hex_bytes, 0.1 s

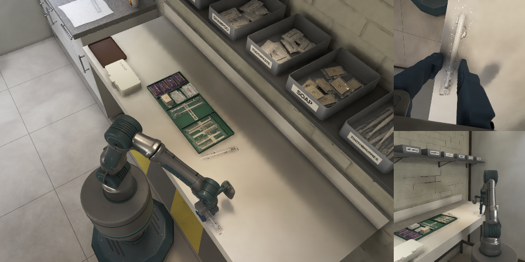R 65 1410 569, 9 99 5, 83 -10 55, 34. Base. Camera 1422, 0 81 58, 100 0 0

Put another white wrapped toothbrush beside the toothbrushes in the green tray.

8017B87FA78A8088069EC800800800
